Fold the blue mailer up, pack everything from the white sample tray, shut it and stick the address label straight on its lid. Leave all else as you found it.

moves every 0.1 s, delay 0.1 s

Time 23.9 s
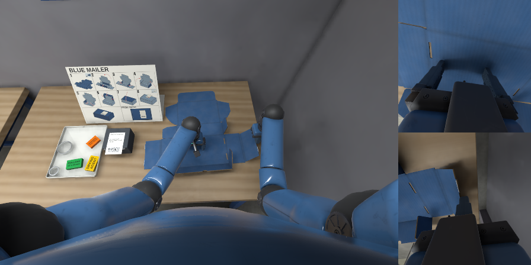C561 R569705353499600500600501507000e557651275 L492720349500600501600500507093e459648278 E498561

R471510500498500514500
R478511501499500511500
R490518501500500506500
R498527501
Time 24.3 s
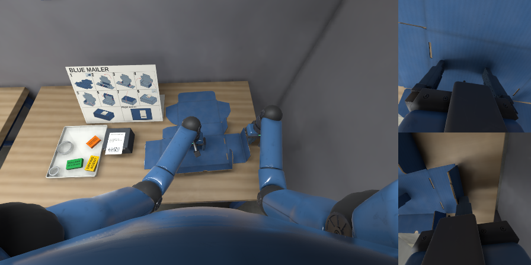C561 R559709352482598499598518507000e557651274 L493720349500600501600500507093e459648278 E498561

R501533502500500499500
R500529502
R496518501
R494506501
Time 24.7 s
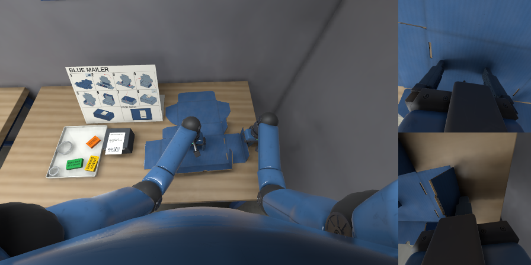C561 R560720352483598499598517507000e557651275 L492720349500600501600500507093e459648278 E498561

R494494501
R492484500
R488478500
R483477500
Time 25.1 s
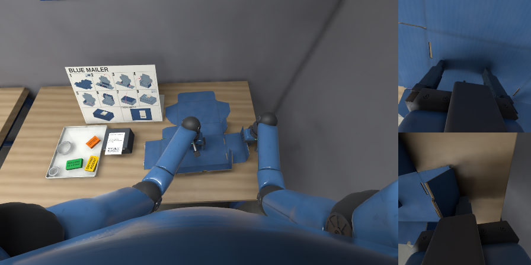C561 R558715351484599499598516507000e556651274 L492720349500600501600500507093e458648278 E498561

R478478499
R474482499
R470487499
R468493499
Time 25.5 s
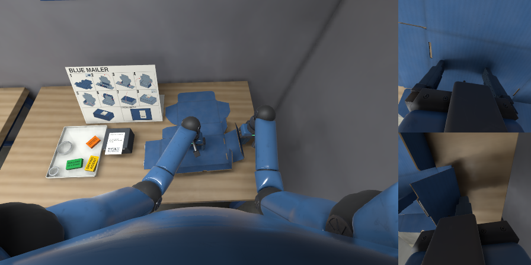C561 R551704351484599499598516507000e554651273 L492720349500600501600500507093e459648278 E498561

R467499499
R467504499
R469509499
R477512500
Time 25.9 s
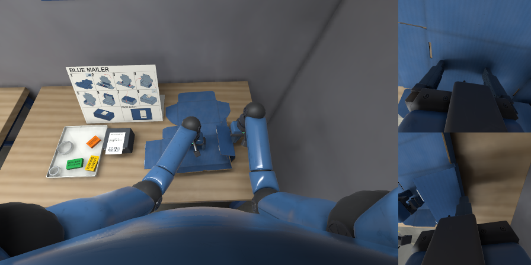C561 R538700351482598499598518507000e551651273 L493720350500600501600500507093e459648279 E498561

R489513501
hold
hold
hold
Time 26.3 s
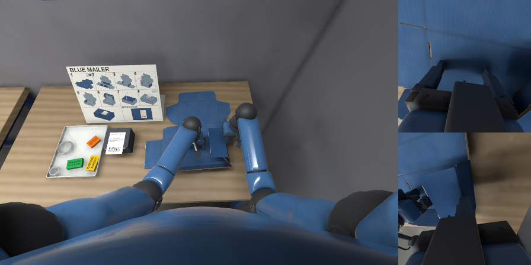C561 R533700350481598499598519507000e551651273 L493720350500600501600500507093e460648279 E498561

R516509504
R529507505
R534511506
R534511506
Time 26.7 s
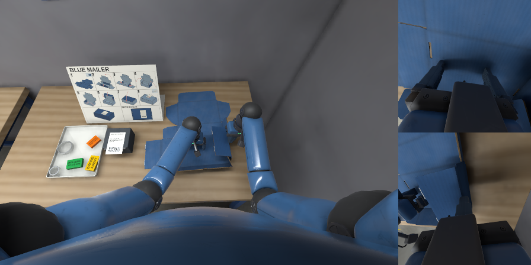C561 R540700351481598499598519508000e553651273 L493720349500600501600500507093e460648279 E498561

R534496506501501497500
R532476505503501496500 L499510498499500500460
R517458504507501494500 L497493496500500498460
R498453502510501492500 L494471494500500496460
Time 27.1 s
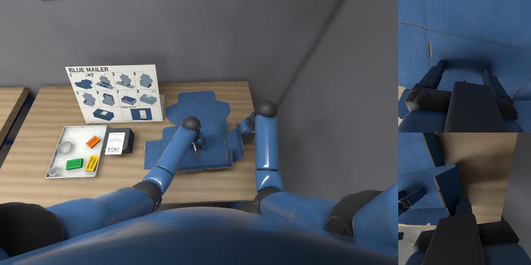C561 R553693351484599503599515508000e555651271 L492720348500600500600500507094e458649275 E498561

R475464499508501492500 L493455493500499495460
R457482496505501493540 L491454487500499496460
R450498497502500494540 L489463474500500498460
R449510499498500496540 L485474463500500499460
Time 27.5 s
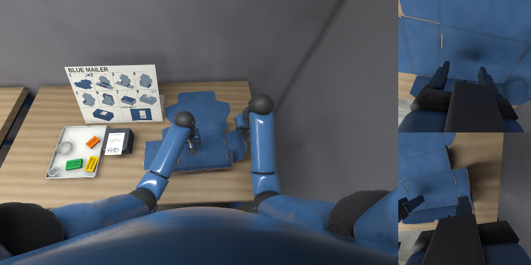C561 R541681350496599513600503507000e550652269 L489702343507600501600493507056e454651267 E498561

R453522501495500498540 L483484458500500500460
R458532502493500499540 L480490456500500500461
R466540502492500499540 L477496455
R474545501493500500540 L475502456
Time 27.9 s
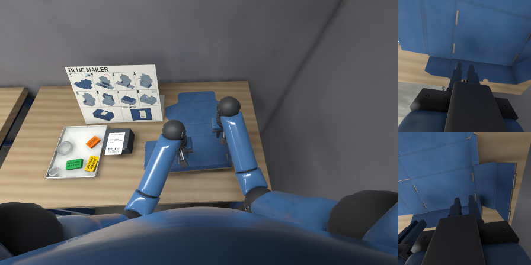C561 R521692351500600505600500507035e544650274 L481696324507600502599493507003e446654248 E498561

R486547500497500500540 L476510458
R495547500499500501538 L476518462
R500541499500500501500 L473524475
R502533500 L473525490
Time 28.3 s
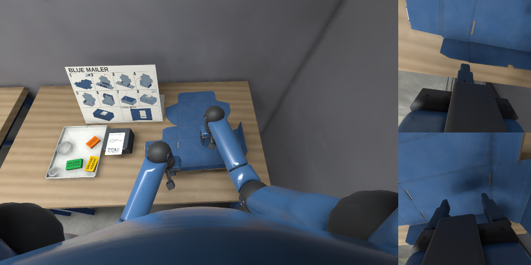C561 R515713351500600499600500507092e543649277 L469701307507600501599493507000e440652230 E498561

R501523500 L483517498
R501515501 L494506500
R500512501
R501515500 L499500502
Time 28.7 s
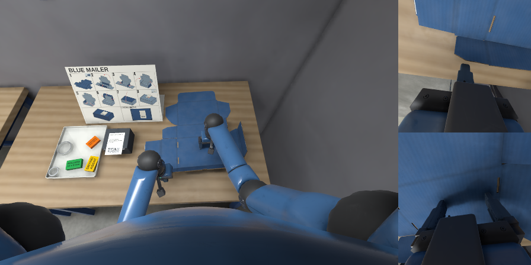C561 R515720351500600500600500507093e542649278 L463707306507600501599493507000e441652228 E498561

R501516500 L494502514
L490503528
L493499535
L501495537
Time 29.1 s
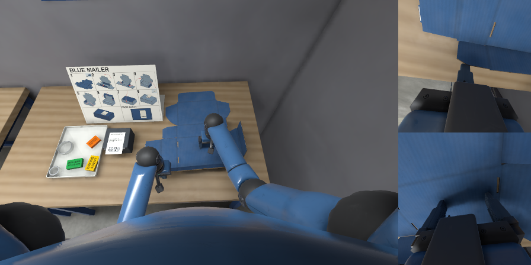C561 R515720353500600500600500507093e542649280 L460707314507600501599493507000e443653238 E498561

L512495537
L522498535
L529501528
L532504520
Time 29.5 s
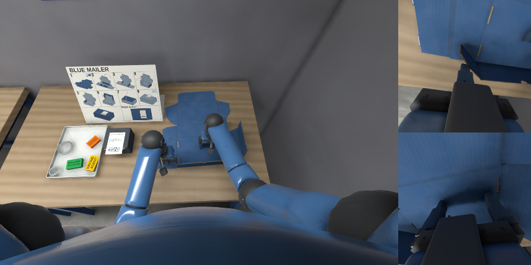C561 R515720353500600500600500507093e542649280 L467705328507600501599493507000e446654252 E498561

L530507512
L528509505
L527511498
L523509495
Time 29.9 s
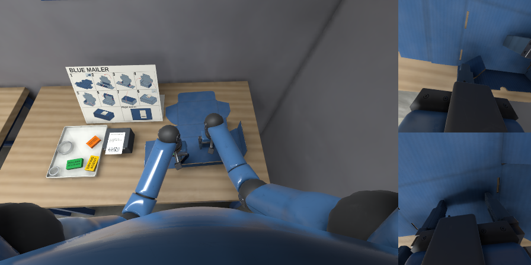C561 R515720353500600500600500507093e542649279 L480708331507600501600493507000e448654256 E498561

L507488501
L490466510499500500500
L478463519
L470472526499500501500
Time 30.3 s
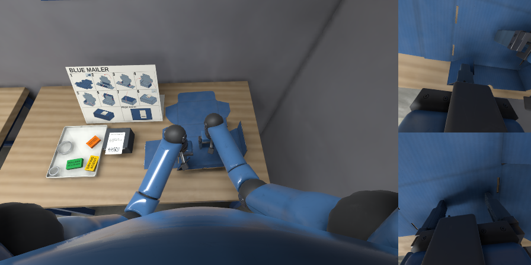C561 R515720353500600500600500507093e542649280 L481699332507600501600493507000e449653259 E498561

L464487532499500502500
L461501535499500503500
L462509538499500503500
L465512540
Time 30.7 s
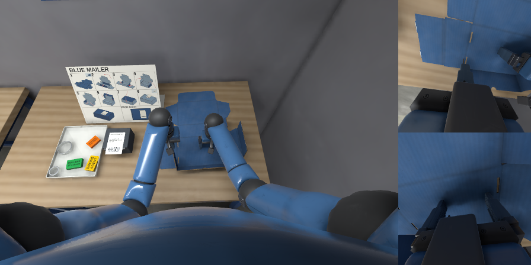C561 R515720353500600500600500507093e542649279 L466695345504600501600496507000e449651270 E498561

L468515542500500502500
L471518543500500503500
L472520543
L474519541500500502500
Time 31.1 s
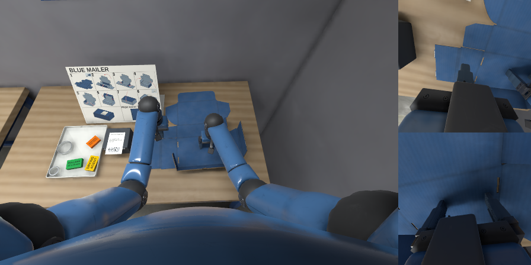C561 R515720353500600500600500507093e542649279 L452701362501600500600499507000e447646285 E498561

L484512526
L495505511
hold
hold
